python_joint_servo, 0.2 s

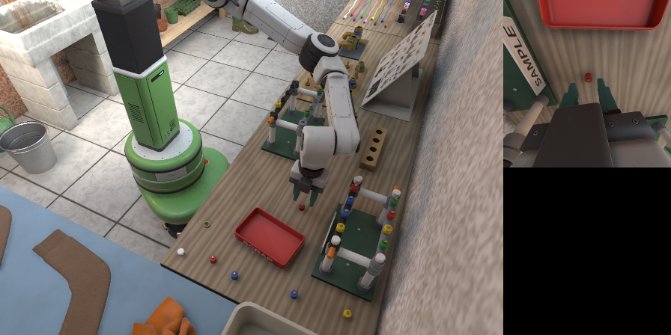R joints 2 71 89 64 -72 -82 24, 782 -357 55, 0 0 -100, -100 0 0, 39. Torso joints 506. Base. Camera 895 -963 837, -29 61 -74, 90 43 1
arm.servo_j([0.027, 1.231, 1.550, 1.114, -1.260, -1.438, 0.416])
arm.gripper.move(0.039)
torso.move(0.506)
base.move(0.000, 0.000, 0.000)

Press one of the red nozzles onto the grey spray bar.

arm.servo_j([0.034, 1.203, 1.556, 1.091, -1.240, -1.415, 0.425])
